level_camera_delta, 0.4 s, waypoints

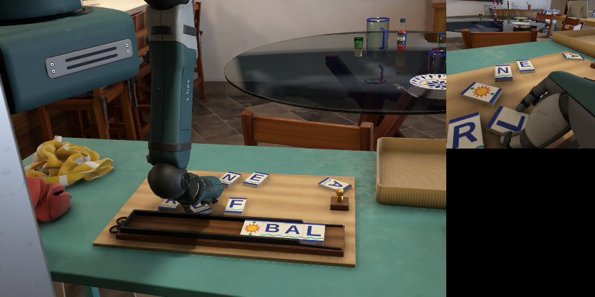R -97 567 1024, -29 79 54, 88 0 47, 23, tips 16 19 125, 15 71 126, 6 44 67. Base. Camera 590, -3 39 92, 100 7 0

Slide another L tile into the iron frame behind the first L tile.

R500503498519512509499t500499500i500501500m500500500 B500500500
